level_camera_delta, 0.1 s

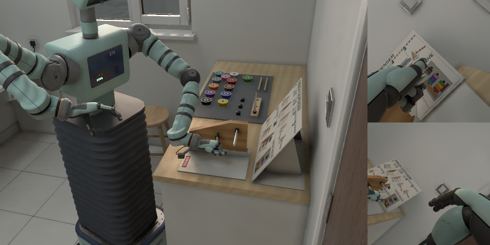R -263 535 914, 49 87 8, 85 -50 14, 81, tips 13 -10 103, 18 89 104, 3 90 105. L 117 827 1109, 60 78 -19, -75 63 20, 0, tips 45 -84 65, 19 -39 47, 4 -37 45. Base. Camera 875, -2 51 86, 100 5 0

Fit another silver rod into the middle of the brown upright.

R500500500t500500500i500500500m500500500 L498498499498502501500t500500500i500498499m500499499 B500500500
